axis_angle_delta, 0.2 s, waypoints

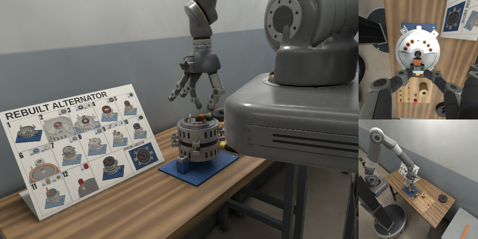R 377 -260 197, 0 0 -100, 97 -26 0, 26, tips 0 -26 176, 30 123 159, 0 23 178, -30 123 159. Base. Camera 21 530 433, 47 -82 -31, -88 -48 -7

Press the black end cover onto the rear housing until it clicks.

position: 0.0 0.0 3.1; rotation: 0.29 0.84 0.47 0.1; gripper: 2.6; thumb: 0.0 0.0 0.0; index: 0.0 0.2 -0.2; middle: 0.0 0.1 0.0; ring: 0.0 0.2 -0.2
base: 0.0 0.0 0.0
